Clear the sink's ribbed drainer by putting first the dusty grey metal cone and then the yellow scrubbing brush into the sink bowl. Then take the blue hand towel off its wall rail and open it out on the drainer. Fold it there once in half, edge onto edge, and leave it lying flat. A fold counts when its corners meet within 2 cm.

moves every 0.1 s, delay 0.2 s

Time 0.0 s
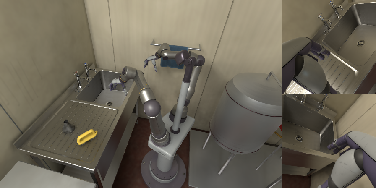C540 R524687574501600500420501560106t516488636i528615637m505616638r482616634 L460687489500600499580499440106t517512636i528385637m505384638r482384634

hold
L494502498
L486505495
L475508492501499501500
L465511488501499502500
L457514485501499502500
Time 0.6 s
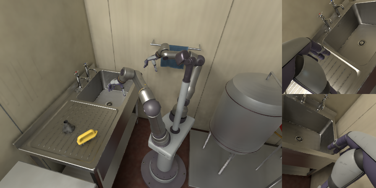C540 R524687574501600500420501560106t516488636i528615637m506616638r482616634 L454689487500600500580500441106t517512636i528385637m505384638r482384634

L452516484501498503500
L451517483502498503500
L449517483502498503500
L449516482501498503500
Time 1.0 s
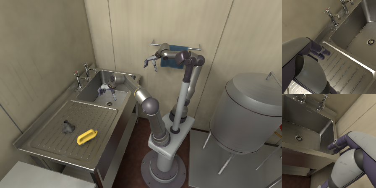C540 R524687575501600500420501560106t516488636i528615637m506616638r482616634 L435695480497600502582503442106t517512636i528385637m506384638r482384634

L450516483501499503500
L450517483501499503500
L449517483501498503500
L450516482501498503500
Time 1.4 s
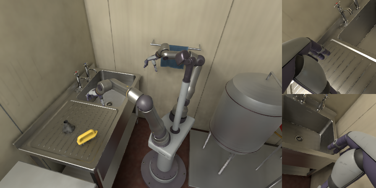C540 R524687574501600500420501560106t516488636i528615637m505616638r482616634 L412702473494600504582507444106t517512636i528385637m505384638r482384634

L450517483501498503500
L449517483501498503500
L450517483501498502500
L451517483501498502500
